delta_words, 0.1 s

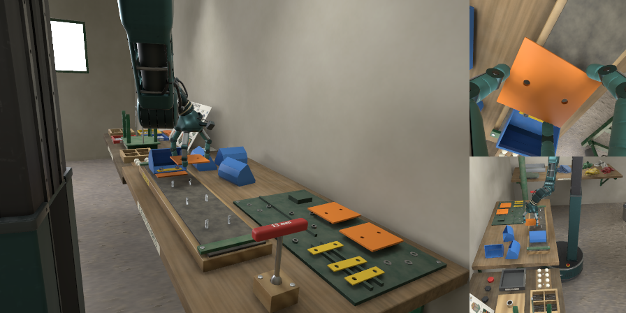R -144 271 988, 1 100 0, -89 1 -45, 111, tips 0 -63 154, 56 32 153, -56 32 153. Base. Camera 1242, 1 26 97, 100 -4 0

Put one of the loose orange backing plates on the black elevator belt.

R left 31 down 7 away 6 tipaway 0 close 15t500507500i480491500m520491500
